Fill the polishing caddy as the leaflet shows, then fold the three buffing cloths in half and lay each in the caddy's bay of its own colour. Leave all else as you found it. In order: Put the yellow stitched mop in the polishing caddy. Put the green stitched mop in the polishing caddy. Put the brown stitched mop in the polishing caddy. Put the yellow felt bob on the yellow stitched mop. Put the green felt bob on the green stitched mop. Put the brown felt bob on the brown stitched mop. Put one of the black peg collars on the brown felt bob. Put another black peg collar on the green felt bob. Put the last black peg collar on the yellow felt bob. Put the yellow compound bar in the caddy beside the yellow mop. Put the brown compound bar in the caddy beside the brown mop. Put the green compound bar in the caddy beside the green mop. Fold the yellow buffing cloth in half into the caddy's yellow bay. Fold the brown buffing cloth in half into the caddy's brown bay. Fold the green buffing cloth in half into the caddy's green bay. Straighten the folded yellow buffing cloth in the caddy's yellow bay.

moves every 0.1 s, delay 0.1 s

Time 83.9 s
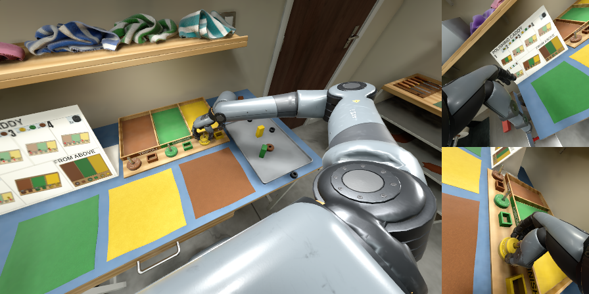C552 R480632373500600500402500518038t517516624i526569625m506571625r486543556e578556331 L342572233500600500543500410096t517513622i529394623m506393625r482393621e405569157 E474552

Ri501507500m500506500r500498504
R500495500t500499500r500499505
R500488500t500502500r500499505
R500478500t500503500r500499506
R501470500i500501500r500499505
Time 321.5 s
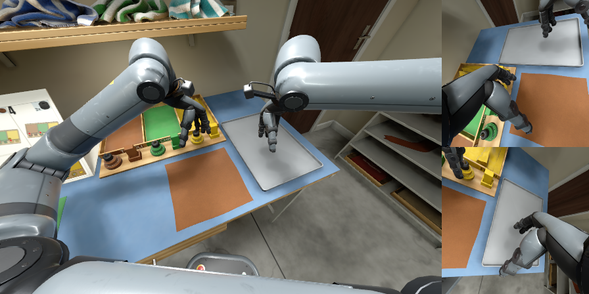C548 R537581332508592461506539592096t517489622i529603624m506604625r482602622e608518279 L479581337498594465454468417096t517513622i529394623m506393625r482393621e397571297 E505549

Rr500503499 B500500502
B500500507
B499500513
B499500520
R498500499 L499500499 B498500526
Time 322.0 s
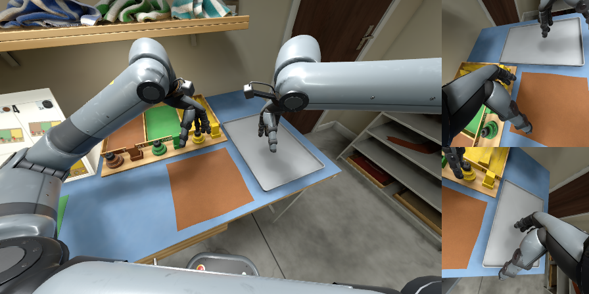C549 R537581332508592461506539592096t517487622i529604624m506607624r482607621e608518278 L479581337498594465454468417096t517513622i529394623m506393625r482393621e397571297 E505549

B498500532
B498500537
B498500542
B497500547
L499500500 B497500553
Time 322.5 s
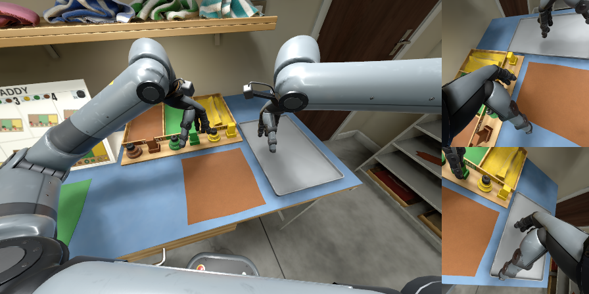C549 R536581332508592461506539592096t517487622i529604624m506607624r482607621e608518279 L479581337498594465454468417096t517513622i529394623m506393625r482393621e397571297 E505549

B497500557
R499500500 B496500561
B496500566
B496500570
B496500574
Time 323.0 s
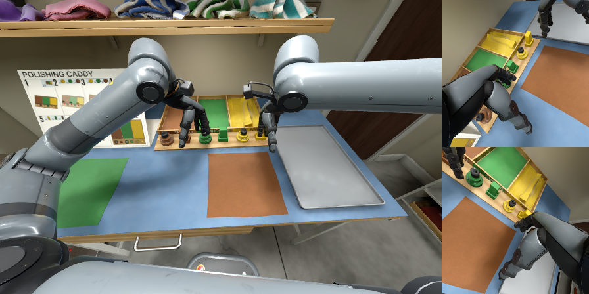C549 R536581332508592461506539592096t517487622i529605624m506607624r482607621e608518279 L479581337498594465454468417096t517513622i529394623m506393625r482393621e396571297 E505549

B495500576
L499499499 B495500579
B495500581
B495500583
B495500585
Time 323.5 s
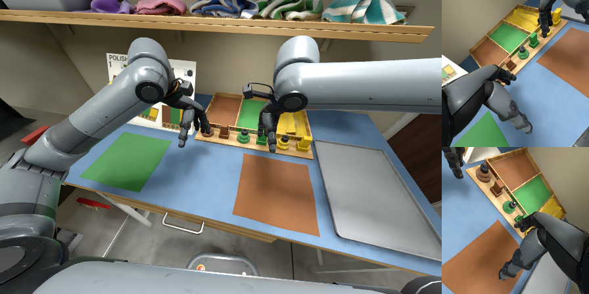C548 R536581332508592461506539592096t517487622i529605624m506607624r482607621e606518282 L479581337498594465454468417096t517513622i529394623m506393625r482393621e394571293 E505549

B495500587
R499499500 B495499587
B495499587
B495499586
B495499585
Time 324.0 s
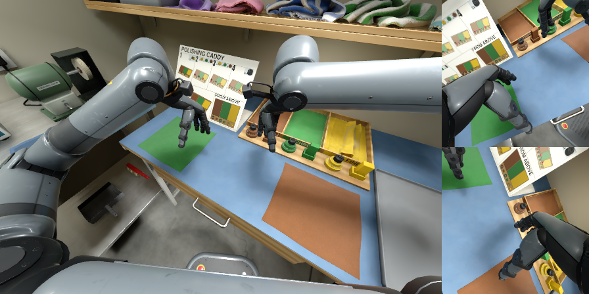C549 R536581332508592461506539592096t517487622i529605624m506607624r482607621e608518279 L479581337498594465454468417096t517513622i529394623m506393625r482393621e396571297 E505549

B495499583
B495499582
B495499580
B495500577
B496500574
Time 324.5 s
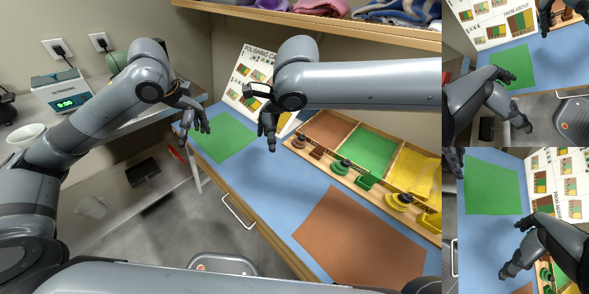C549 R536581332508592461506539592096t517487622i529605624m506607624r482607621e606518282 L479581337498594465454468417096t517513622i529394623m506393625r482393621e394571293 E505549

R501500499 B496500570
L501500500 B496500567
B496500562
B497500558
B497500554
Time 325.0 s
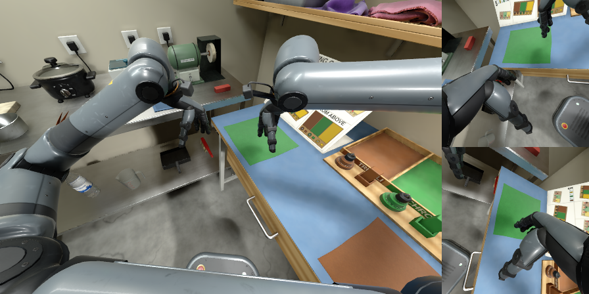C548 R536581332508592461506539592096t517487622i529605624m506607624r482607621e607518281 L479581337498594465454468417096t517513622i529394623m506393625r482393621e395571295 E505549

B497500549
R501500500 B497500543
B498500538
L501500500 B498500532
B499500526
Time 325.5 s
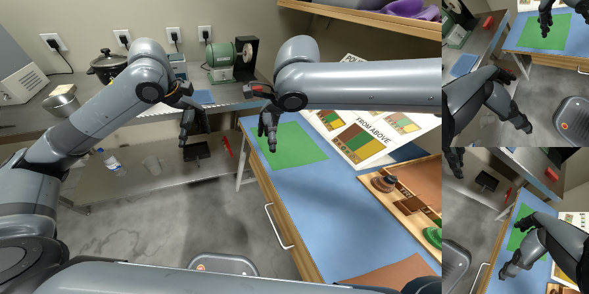C548 R536581332508592461506539592096t517487622i529605624m506607624r482607621e608518280 L479581337498594465454468417096t517513622i529394623m506393625r482393621e396571296 E505549

L501500500 B499500520
R501500500 B499500515
L501500500 B499500509
R501500499 B499500502
B494500491
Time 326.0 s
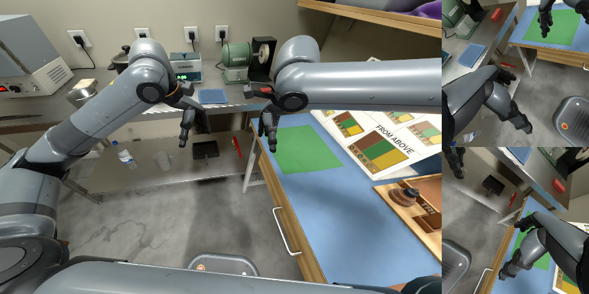C548 R536581332508592461506539592096t517487622i529605624m506607624r482607621e608518279 L480581337498594465454468417096t517513622i529394623m506393625r482393621e397571297 E505549

B485500479
R501499498 L501499498 B476500465
B467501454
L502498497 B460502444
R501499498 B454503436
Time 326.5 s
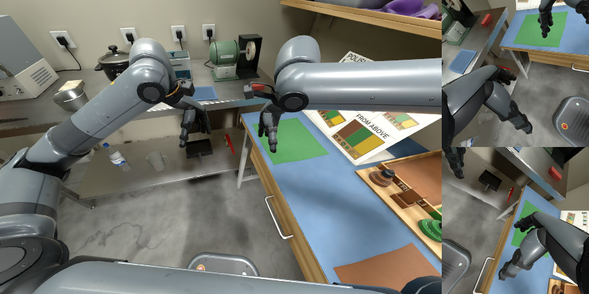C549 R537581332508591460506539592096t517487622i529605624m506607624r482607621e610518273 L480581337498594465454468417096t517513622i529394623m506393625r482393621e399571297 E505549

B449503431
R500499498 B445503427
L499499498501501500500 B442504424
B442504422
L500500499500500500500 B444504424
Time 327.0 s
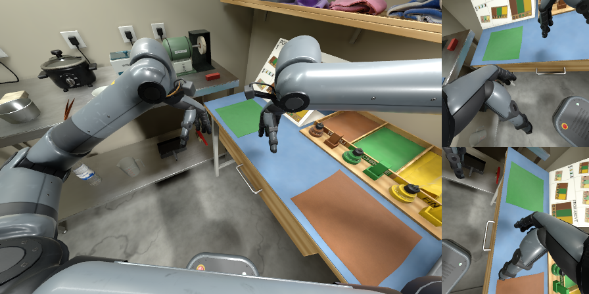C548 R537581332508592461506539592096t517487622i529605624m506607624r482607621e610518272 L480581337498594465453468418096t517513622i529394623m506393625r482393621e399571297 E505549

B446504429
B450503434
B456503443
L498500501 B462502451
B470502461
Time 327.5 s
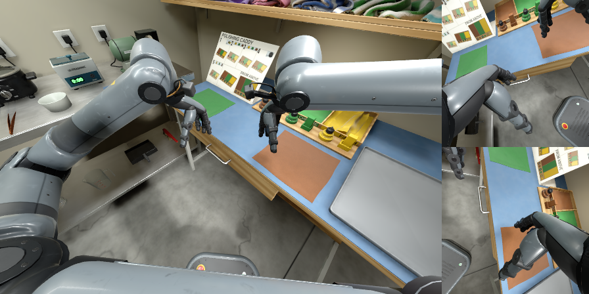C548 R537581332508592461506539592096t517487622i529605624m506607624r482607621e609519275 L480581337498594465453468417096t517513622i529394623m506393625r482393621e398571298 E505549

R499501502 B479501473
B488501484
R498501503 L498501502
hold
hold
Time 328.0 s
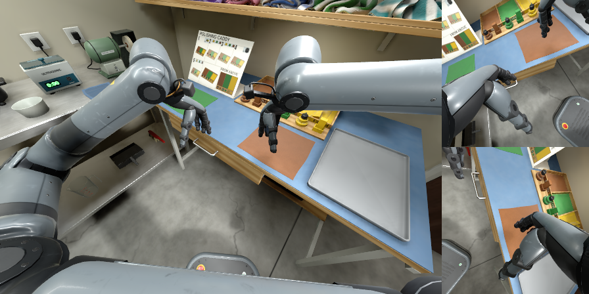C548 R537581332508592461506539592096t517487622i529605624m506607624r482607621e608519279 L480581337498594465453468417096t517513622i529394623m506393625r482393621e397571298 E505549

hold
hold
hold
hold
hold
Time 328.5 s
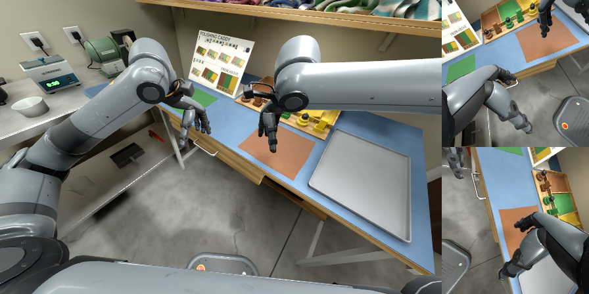C548 R536581332508592461506539592096t517487622i529605624m506607624r482607621e608518279 L479581337498594465453468418096t517513622i529394623m506393625r482393621e397571297 E505549

hold
hold
hold
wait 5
R499500500 L499500500
hold
